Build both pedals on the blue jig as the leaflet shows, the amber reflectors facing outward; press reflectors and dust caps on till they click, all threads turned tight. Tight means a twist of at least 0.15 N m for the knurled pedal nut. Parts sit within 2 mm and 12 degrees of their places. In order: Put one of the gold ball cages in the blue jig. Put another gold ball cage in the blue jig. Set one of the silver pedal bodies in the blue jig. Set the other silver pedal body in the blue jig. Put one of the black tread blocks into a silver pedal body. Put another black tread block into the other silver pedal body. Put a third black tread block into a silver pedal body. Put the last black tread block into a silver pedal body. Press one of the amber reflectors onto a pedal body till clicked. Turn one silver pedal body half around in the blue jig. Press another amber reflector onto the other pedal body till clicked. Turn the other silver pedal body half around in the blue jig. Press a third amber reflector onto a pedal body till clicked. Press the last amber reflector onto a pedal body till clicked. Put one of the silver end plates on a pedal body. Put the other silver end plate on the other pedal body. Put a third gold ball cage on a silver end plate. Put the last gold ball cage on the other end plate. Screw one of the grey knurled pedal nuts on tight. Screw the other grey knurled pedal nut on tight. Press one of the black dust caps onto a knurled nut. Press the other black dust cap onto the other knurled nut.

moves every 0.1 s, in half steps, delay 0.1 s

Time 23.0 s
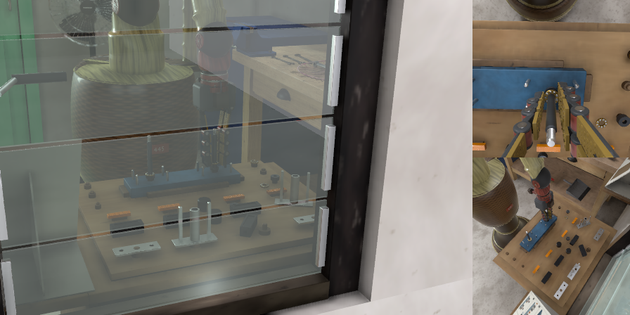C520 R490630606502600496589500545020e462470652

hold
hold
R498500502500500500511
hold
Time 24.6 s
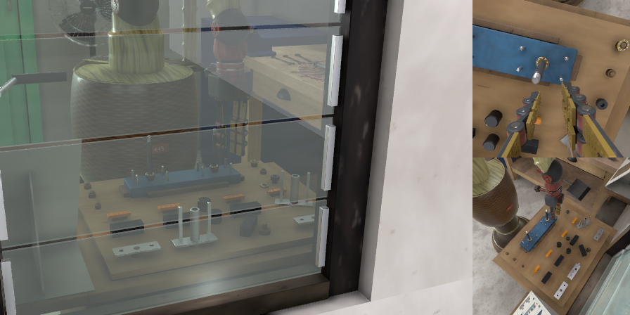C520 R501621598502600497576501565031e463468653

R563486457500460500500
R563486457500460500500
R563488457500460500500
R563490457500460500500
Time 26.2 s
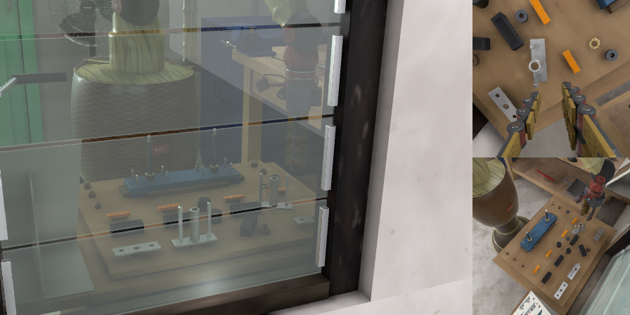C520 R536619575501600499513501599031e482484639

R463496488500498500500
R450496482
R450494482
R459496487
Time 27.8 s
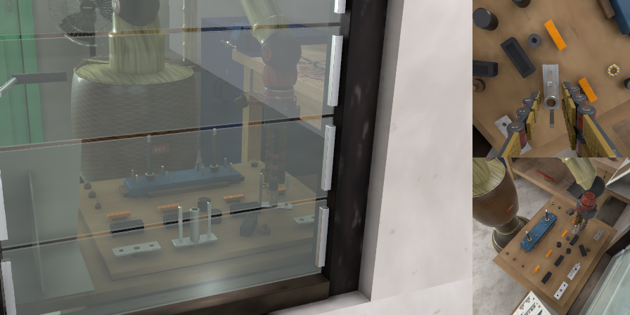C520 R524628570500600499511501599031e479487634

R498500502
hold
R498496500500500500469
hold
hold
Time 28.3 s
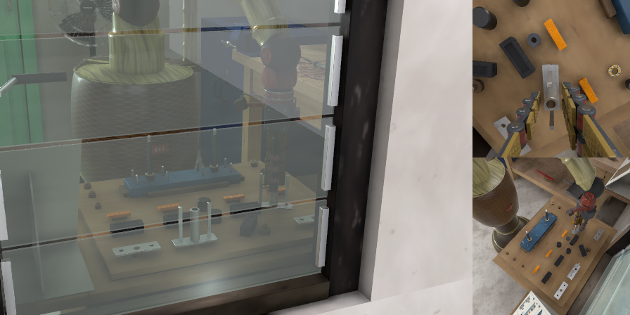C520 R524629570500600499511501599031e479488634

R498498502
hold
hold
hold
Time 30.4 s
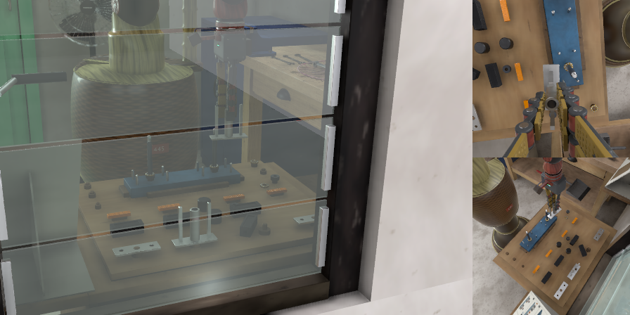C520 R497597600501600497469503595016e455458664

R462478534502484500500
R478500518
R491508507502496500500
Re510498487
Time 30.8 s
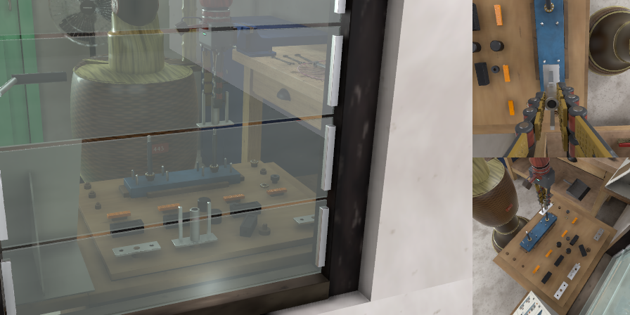C520 R490594606501600498461502592016e449453672

hold
R496496504500500500500
R496496502
R496506500
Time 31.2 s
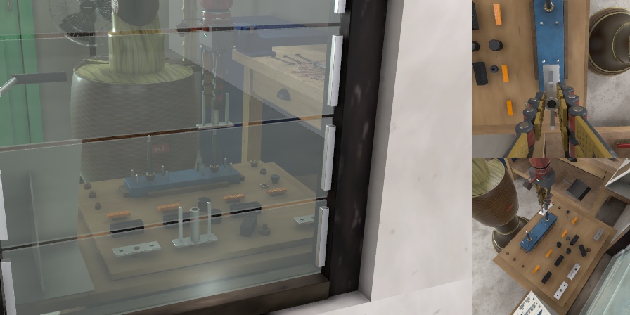C520 R490594606501600499460501592016e449453672

R496518498500500502500
R496526500
R498530500
R498540502
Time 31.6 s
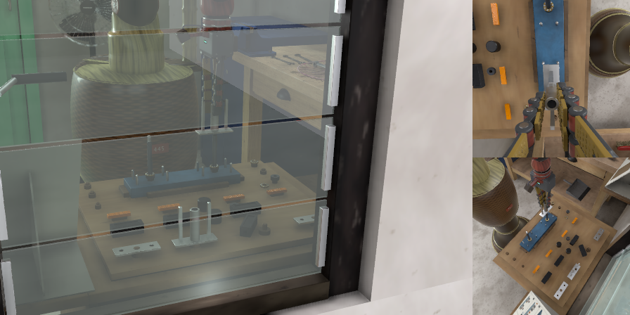C520 R490599606499600499460501592016e451455669

R496550502
R496560502
R496562502
R498552502
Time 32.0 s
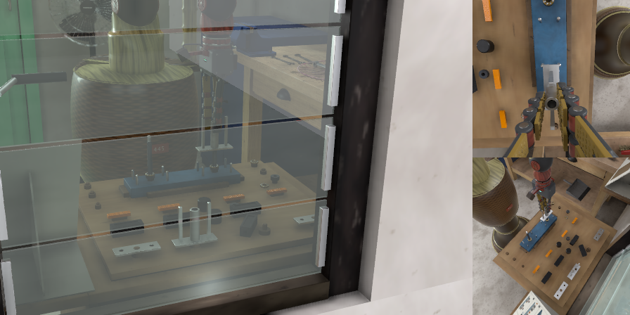C520 R490610606500600499460501592016e455459663

R498536502
R496522504
R496514502
R498506502
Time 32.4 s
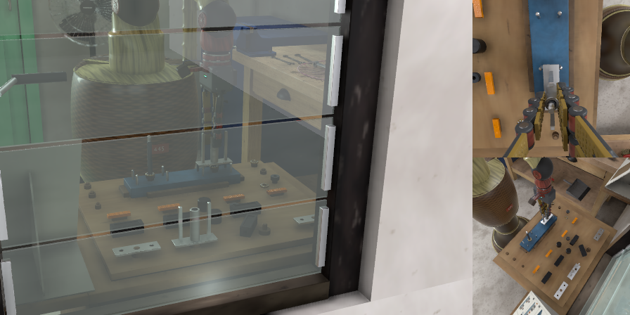C520 R490618606500600498460501592016e458463658

hold
hold
hold
R496498502500500500511
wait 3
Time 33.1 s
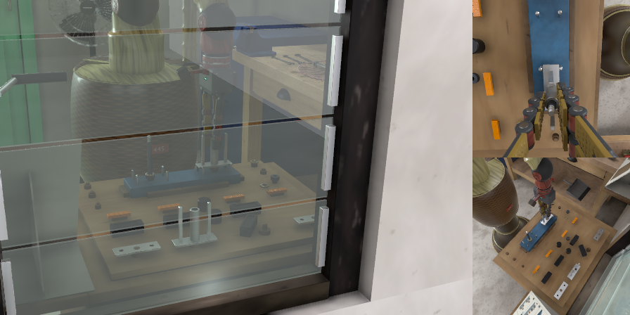C520 R490619606499600498460501592016e459464658

R498496502
hold
R498484500
R498462500
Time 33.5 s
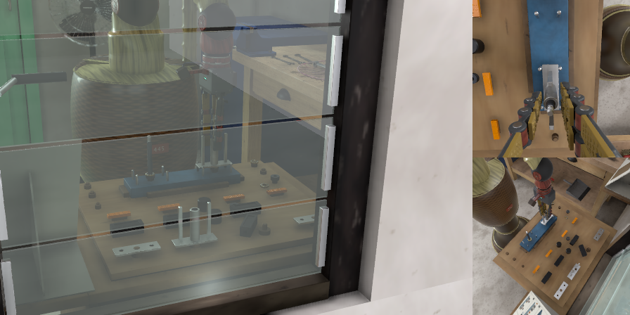C520 R490619606499600499460501592028e459464658

R498432498
R497408494
R493416469500500500503
R492452429
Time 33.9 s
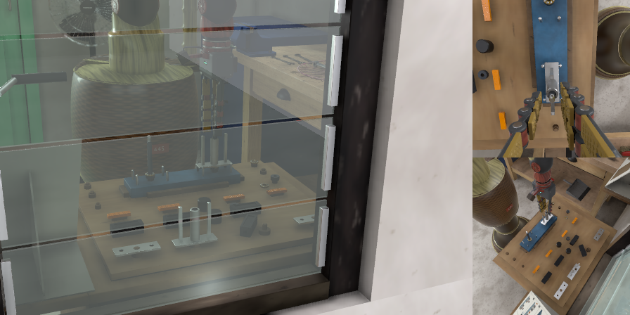C520 R490607605500600498460502592027e454458664

R492494396502500500500
R491516380
R489524382
R489522386
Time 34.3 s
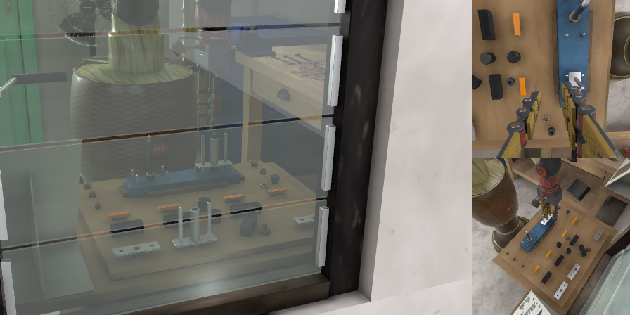C520 R489603587500600499460501592031e454461655

R488520390
R488520388
R489522386498502498500
R489526384
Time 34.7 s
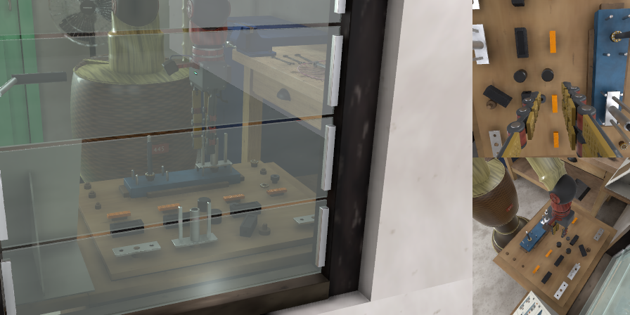C520 R487607564500600500460500592031e456471639

R489524384
R489524386
R490520392
R491520404
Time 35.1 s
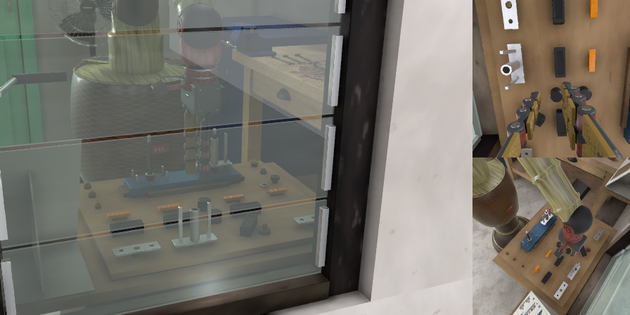C520 R484613540500600500461500592031e456484623

R494514425
R496508449
R497502472
hold
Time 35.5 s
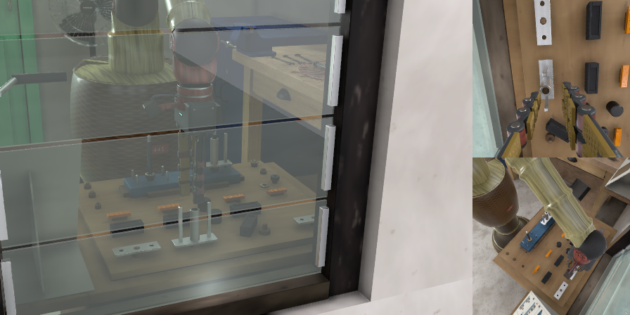C520 R483616524500600500461500592031e456496613

hold
hold
R500498502
hold
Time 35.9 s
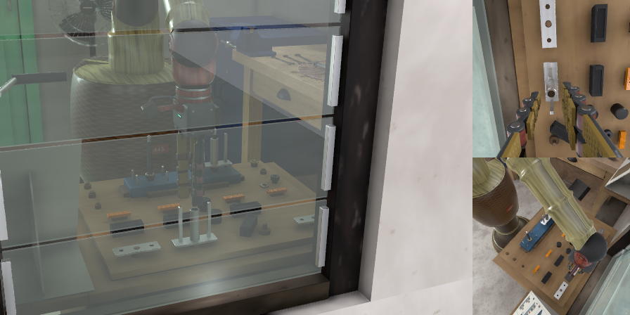C520 R483616523500600499461501592031e456497613

R502500502
hold
hold
hold
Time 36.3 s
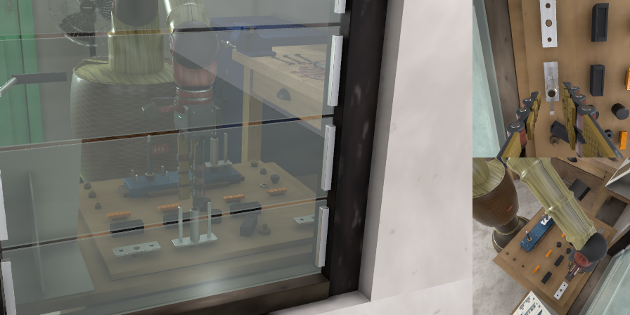C520 R483617523500600499461501592031e457497612

R500512502
R500528504
R500538504
R500534502
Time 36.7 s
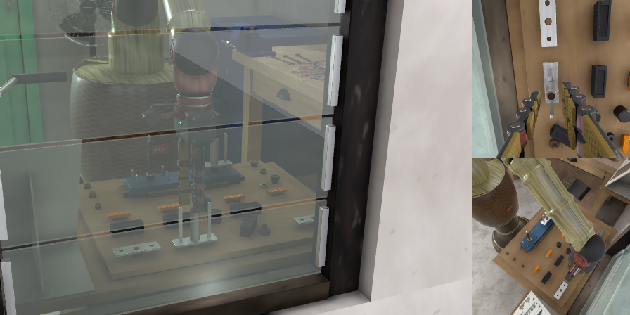C520 R483621523500600499461501592031e457499612

R500526504
R500516504
hold
hold
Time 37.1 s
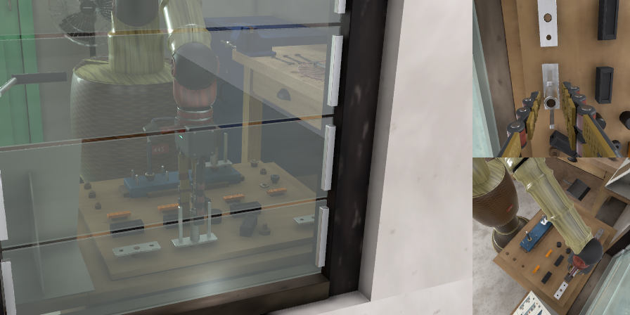C520 R483626523500600499461501592030e457502610

R500496502500500500469
hold
hold
hold
hold
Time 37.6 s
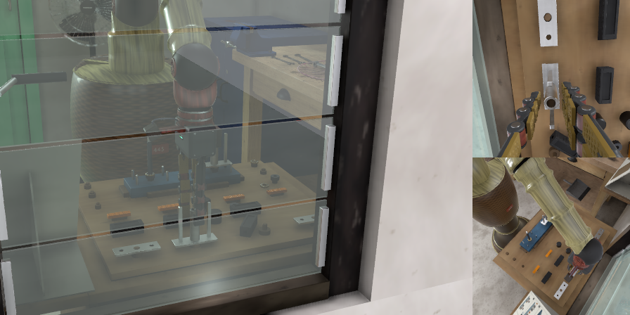C520 R483627523500600499461501592030e457502610

hold
hold
hold
hold
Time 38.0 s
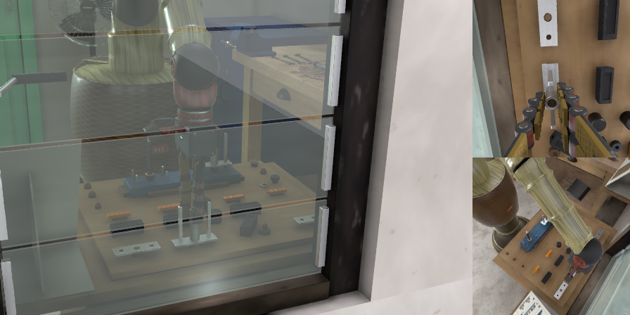C520 R483627523500600499461501592017e457502610

hold
hold
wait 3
R498496504
hold
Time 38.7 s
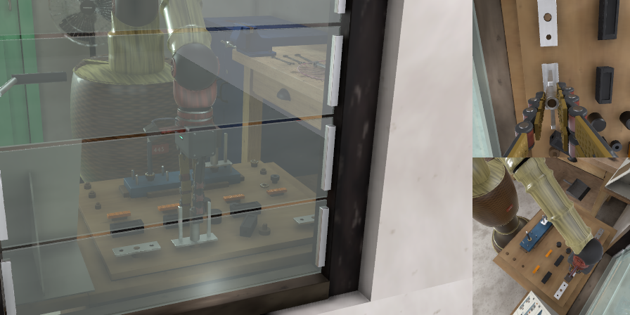C520 R483627523500600499461501592016e457502610

R498494502
hold
hold
R498470504
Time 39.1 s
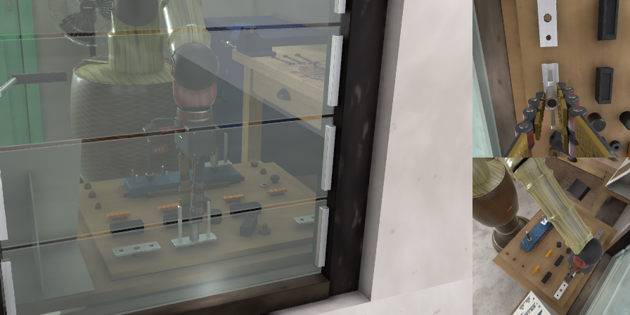C520 R483626523500600499461501592016e457502610

R497442510
R484420532
R473418559
R463432582
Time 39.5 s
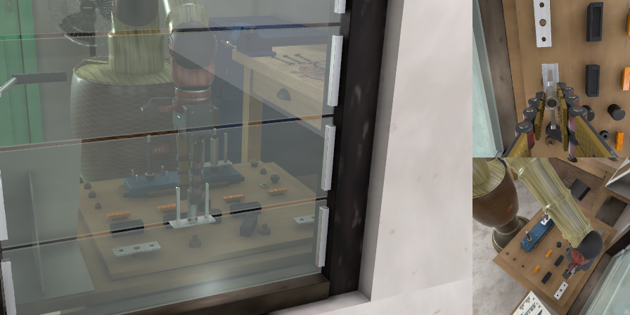C520 R481616527500600499461502592016e456495614

R457450596
R454464602
R454464602
R454462602
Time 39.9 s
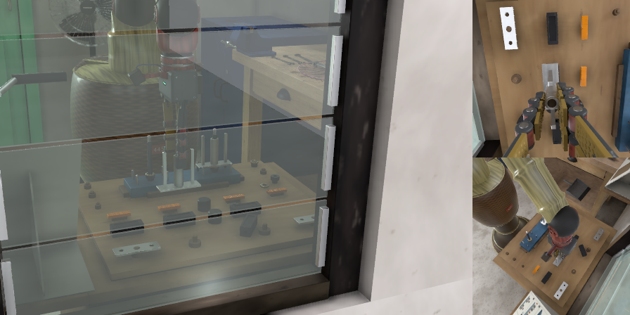C520 R473606546501600498461502592016e450478628

R454462604502500500500
R454462604
R452462603
R452462601
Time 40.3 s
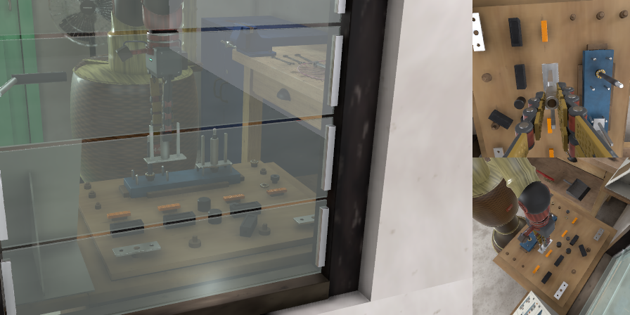C520 R464599566501600498461503592016e444465645

R455464600
R459468592
R465474577
R476492552
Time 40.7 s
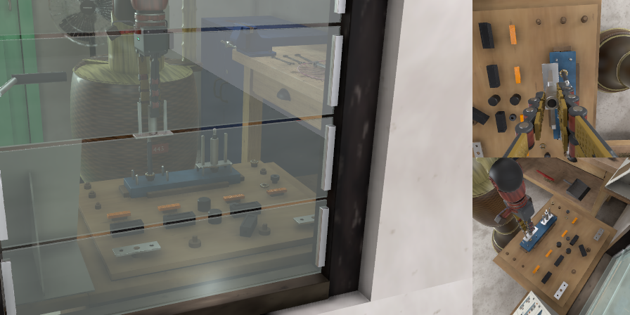C520 R456592586501600498461503592016e439455662

R487508527
R495512509
hold
hold
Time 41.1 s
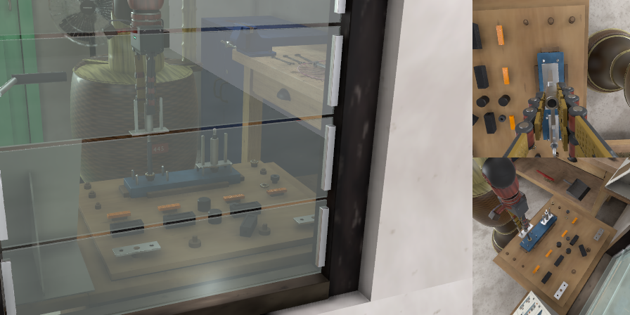C520 R453594590501600499461501592016e437454666

hold
hold
hold
hold
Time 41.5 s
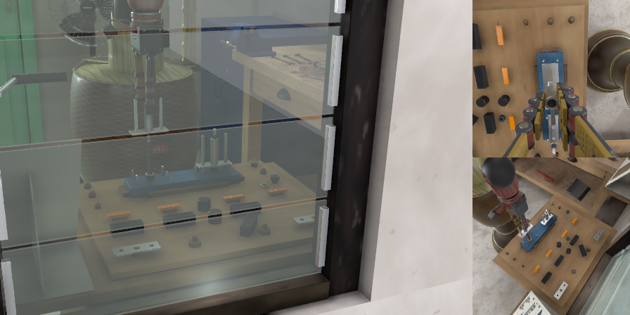C520 R453594591501600499461501592016e437454667

R498500500
hold
hold
hold
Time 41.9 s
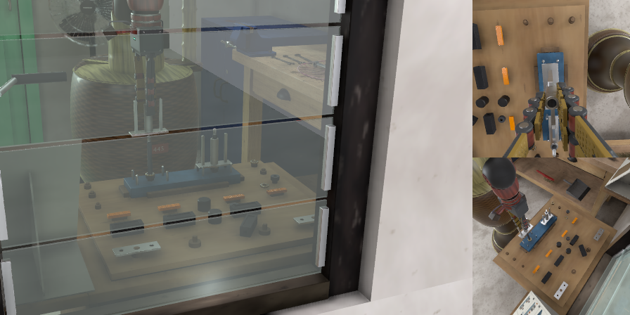C520 R453594590501600499461501592016e437454666

R500502502502502500500
R500512500
R500522500502502500500
R498526500
R498528502
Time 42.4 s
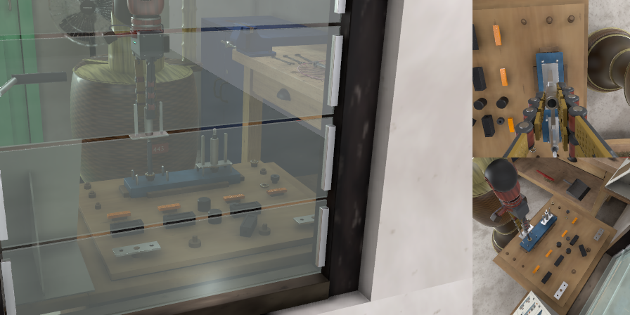C520 R453597590500600500462500592016e438455664

R498530502
R500540502
R500554502
R500558502
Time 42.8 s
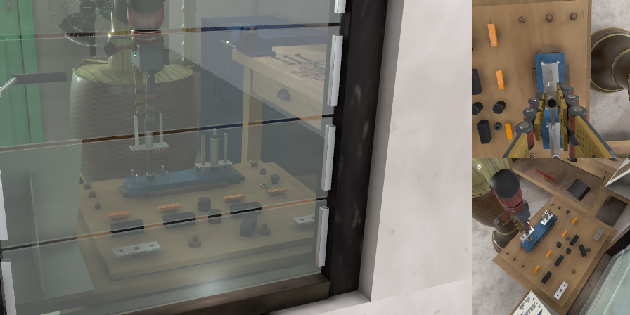C520 R453604590500600500462500593016e439458659

R498552502
R498538504
R498524502
R500516504
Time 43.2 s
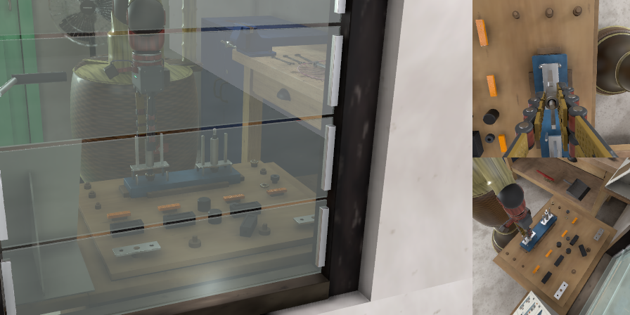C520 R453616590500600501462500593016e440463652

R500512502
R498506502
hold
hold
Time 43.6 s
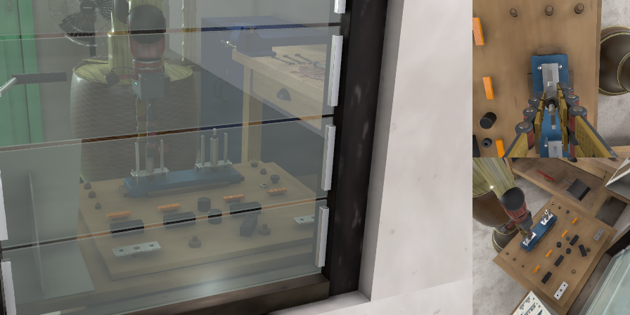C520 R453619590500600500462500593016e441465650

hold
R500498502500500500511
hold
hold
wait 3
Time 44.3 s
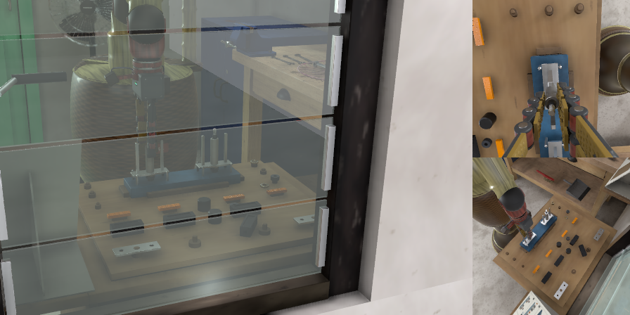C520 R453619590500600500462500593020e441465650

R498496502
hold
R498484502
R500462502
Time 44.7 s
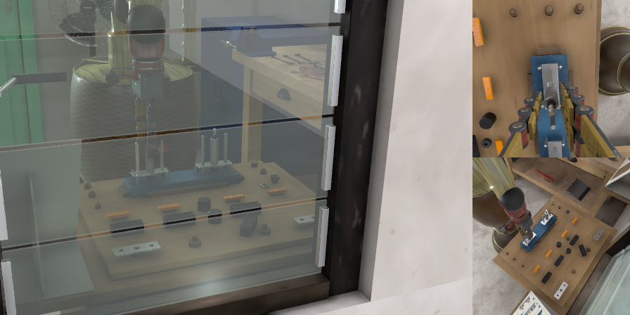C520 R453619590500600500462500593028e441465650

R500434500
R502412500
R522422486503500492500
R554458464508500479500
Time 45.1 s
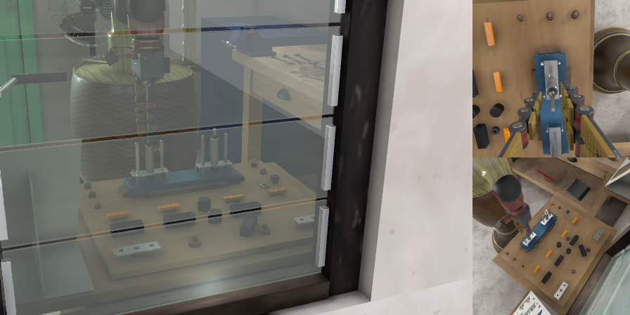C520 R454605590501600500462501593027e439459657

R581502445514500469500
R592528436516500466500
R592536438516498464500
R589534442514498461500
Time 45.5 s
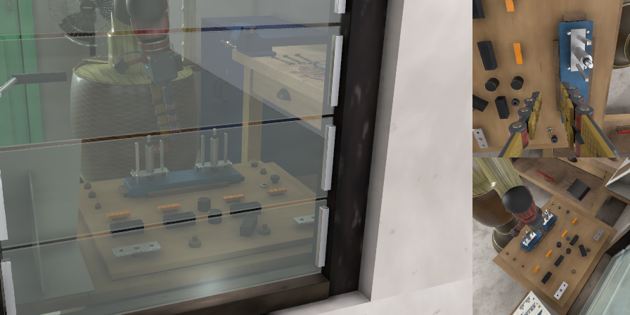C520 R470606579520598509462500593028e441463648

R589534444512500461500
R591536442512500463500
R591540442512500463500
R587546443512500465500
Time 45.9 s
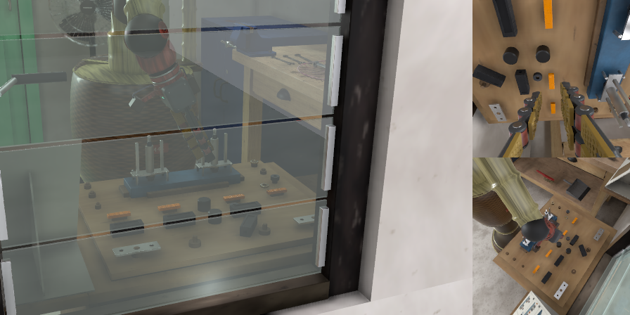C520 R488613566543588519461500592027e444477630

R572556454510502469500
R550564469507502477500
R528562485
R513546495499500494500
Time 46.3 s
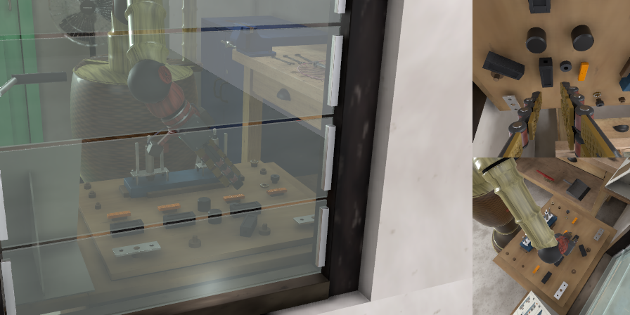C520 R501625557558578525461500592028e446496615

R504526500498500496500
R500512504
R500502502
hold
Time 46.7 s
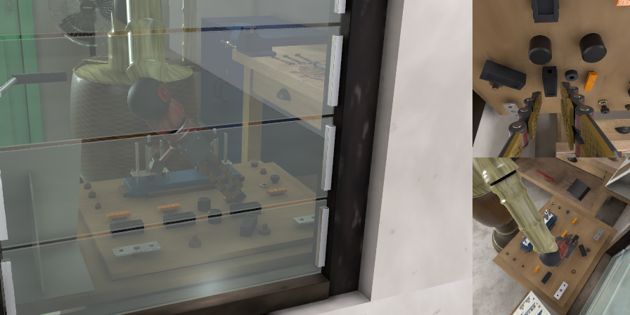C520 R502630557559577525460501592028e447502612

hold
Re505500489
hold
hold
R500510502500502500500
